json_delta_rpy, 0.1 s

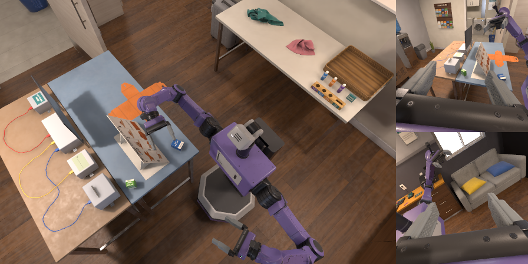R 369 -230 518, 18 96 -22, 93 -24 -26, 94. L 391 228 530, 37 -92 -17, -92 -32 -24, 94. Base. Camera 526 230 1574, -27 -35 -90, -80 59 1

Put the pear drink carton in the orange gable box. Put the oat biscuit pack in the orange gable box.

{"base": {"forward": 1.4, "left": 0.0, "turn_left": -3.6}}
